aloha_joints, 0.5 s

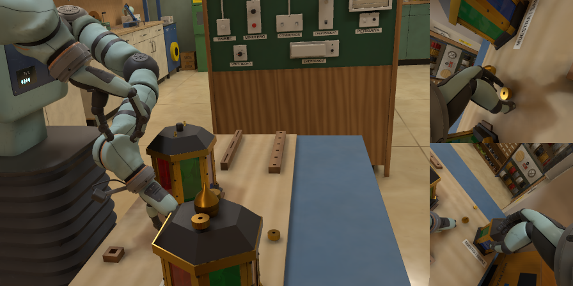R joints 116 100 -111 131 -121 57 -143, 432 -297 289, 0 0 -100, 99 16 0, 28, tips 13 19 104, 18 59 105, 3 59 105. L joints 80 -7 -94 62 60 -83 104, 441 -171 25, 7 20 -98, -94 34 0, 27, tips 13 -12 104, 13 -67 105, 5 -37 62. Torso joints 289. Base. Camera 720 -859 491, -23 91 -35, 97 21 -8
[1.396, -0.130, -1.633, 1.076, 1.052, -1.445, 1.807, 0.33, 0.013, -0.012, 0.104, 0.013, -0.067, 0.105, 0.005, -0.037, 0.062, 2.023, 1.740, -1.946, 2.278, -2.112, 0.992, -2.488, 0.34, 0.013, 0.019, 0.104, 0.018, 0.059, 0.105, 0.003, 0.059, 0.105, 0.289, 0.000, 0.000, 0.000]

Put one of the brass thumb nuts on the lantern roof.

[1.396, -0.129, -1.633, 1.076, 1.052, -1.445, 1.807, 0.19, 0.013, -0.019, 0.104, 0.013, -0.058, 0.105, 0.005, -0.037, 0.063, 2.023, 1.740, -1.946, 2.278, -2.112, 0.992, -2.488, 0.34, 0.013, 0.019, 0.104, 0.018, 0.059, 0.105, 0.003, 0.060, 0.105, 0.289, 0.000, 0.000, 0.000]
